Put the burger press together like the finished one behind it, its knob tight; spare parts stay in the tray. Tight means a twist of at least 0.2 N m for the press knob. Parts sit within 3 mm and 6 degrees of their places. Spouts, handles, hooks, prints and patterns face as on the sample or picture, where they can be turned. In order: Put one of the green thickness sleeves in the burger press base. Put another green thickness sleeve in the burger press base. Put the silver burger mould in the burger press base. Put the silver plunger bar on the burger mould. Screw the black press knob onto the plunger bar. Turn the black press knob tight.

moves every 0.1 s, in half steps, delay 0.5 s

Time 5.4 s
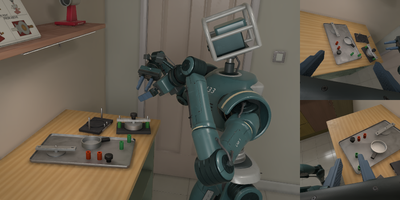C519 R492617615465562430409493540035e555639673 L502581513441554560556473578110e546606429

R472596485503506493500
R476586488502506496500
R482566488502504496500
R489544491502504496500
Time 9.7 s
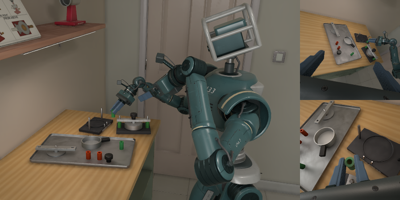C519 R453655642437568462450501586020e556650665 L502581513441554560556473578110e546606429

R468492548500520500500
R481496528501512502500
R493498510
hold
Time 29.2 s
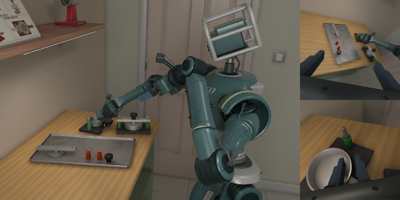C519 R440673658472561574592497538023e513618662 L502581513441554560556473578110e546606429

R449464401499466498500
R446478401497466500500
R445494399497466500500
R445506397497466500500
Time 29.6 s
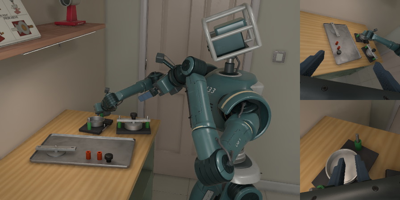C519 R435661651463562569587498549023e512614662 L502581513441554560556473578110e546606429

R447512395497466500500
R448514397497466500500
R448516397499466498500
R450516396499466498500
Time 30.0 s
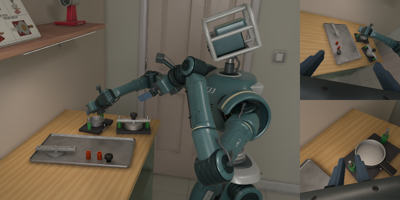C519 R425654630447564556572498569023e506611655 L502581513441554560556473578110e546606429

R450520396497466500500
R451524397497466500500
R453528403499466498500
R458528414499470498500
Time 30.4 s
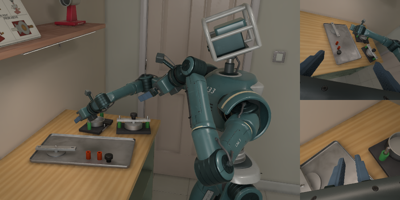C519 R413657608436565541553499585023e499613644 L502581513441554560556473578110e546606429

R470524435497478500500
R481518457497484500500
R490510480
hold
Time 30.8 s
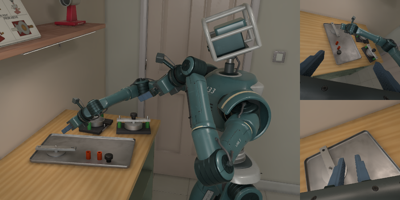C519 R403661586429566523530499595023e494615630 L502581513441554560556473578110e546606429

hold
hold
hold
R497510502502500499500
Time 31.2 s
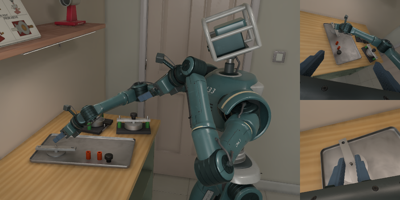C519 R397666573427567511515500599023e492617618 L502581513441554560556473578110e546606429

R494520502
R494524502
R494522502
R494518502
R496516501
hold
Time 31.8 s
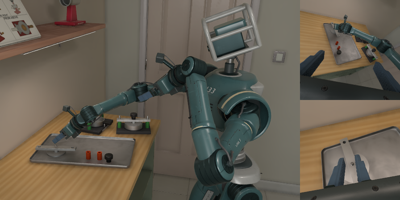C519 R397666573427567511515500599023e492618617 L502581513441554560556473578110e546606429

R500504500
hold
hold
R500500500500498500477
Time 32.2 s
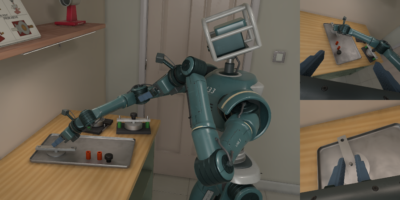C519 R395671574427567512515500599023e492619615 L502581513441554560556473578110e546606429

hold
R500500500500500500500
R500500500
hold
hold
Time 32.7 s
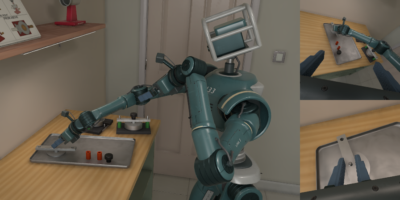C519 R395672574427567512515500599023e492620614 L502581513441554560556473578110e546606429

R500492500
R500476500500498500500
R502458513500492500500
R512448533500480500500e507470581
R523448555500470500500e517468613
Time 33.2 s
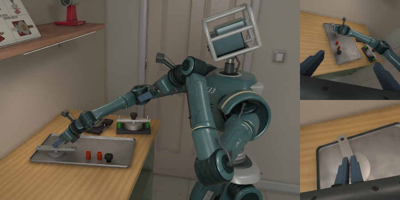C519 R395672574427567511515500599006e492620614 L502581513441554560556473578110e546606429

R530454569500464500500e529470622
R533460577498462501500
R536464580498462501500
R536466580500462500500
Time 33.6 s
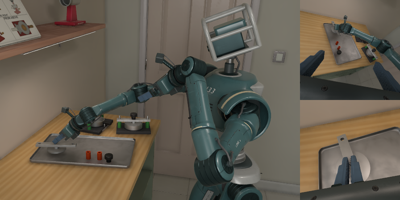C519 R396667575427568508511499599006e492618618 L502581513441554560556473578110e546606429

R536466580501462502500
R536466580501462502500
R535468583500462500500
R535468583500462500500
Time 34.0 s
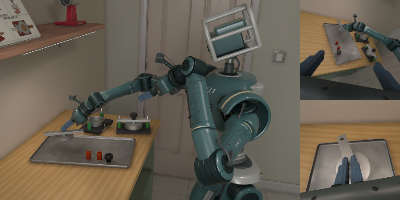C519 R402658590427568489485500599006e498612642 L502581513441554561556473578110e546606429

R536468585500462500500
R538472584500464500500
R539476585498462501500
R539486585498462501500
